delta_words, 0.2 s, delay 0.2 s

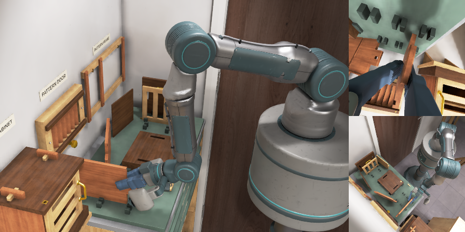R -132 855 967, -84 51 21, -24 0 -97, 10. Base. Camera 967, 2 52 85, 100 -5 0

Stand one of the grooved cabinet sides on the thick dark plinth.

R right 4 up 52 away 10 tipnear 2 tipright 7 close 10 B500500500
